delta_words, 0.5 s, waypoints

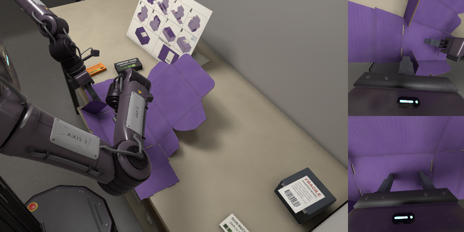R -99 808 610, 15 98 9, 53 0 -85, 70. L -240 759 717, 45 86 -24, 44 -45 -77, 0. Base. Camera 1665, 4 76 65, 100 -6 0

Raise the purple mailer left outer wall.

R left 1 down 8 near 2 tipaway 0 open 1 L left 57 down 34 away 24 tipaway 17 ccw 9 tipright 15 B500500500
